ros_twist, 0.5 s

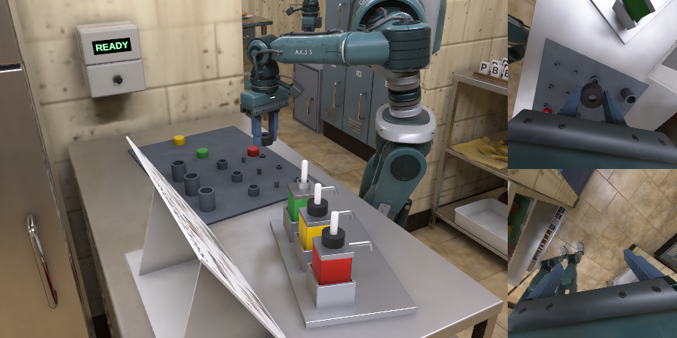R 332 -380 1088, 0 0 -100, 0 -100 0, 110. L 313 455 1048, 1 0 -100, 57 82 0, 38. Base. Camera 74 1440 1475, 24 -86 -45, -97 -25 -2

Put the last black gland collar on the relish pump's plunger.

right_twist: {linear: {x: 0.000, y: 0.000, z: 0.000}, angular: {x: 0.00, y: 0.00, z: 0.00}}
right_gripper: {position: 0.110}
left_twist: {linear: {x: -0.143, y: 0.184, z: 0.072}, angular: {x: 0.00, y: 0.00, z: 0.54}}
left_gripper: {position: 0.032}
cmd_vel: {linear: {x: 0.000, y: 0.000}, angular: {z: 0.000}}
